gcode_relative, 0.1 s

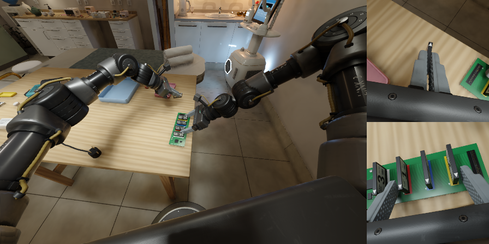R 494 -106 882, 29 68 -67, 92 -39 0, 92. L 662 -97 937, 16 -71 -69, -99 -10 -13, 5. Base. Camera 123 -16 1334, 64 -14 -76, -21 -98 0

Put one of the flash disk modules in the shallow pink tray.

T2 G91 G1 X12.1 Y1.9 Z-1.1 A0.3 B-1.1 C3.8 S0.0
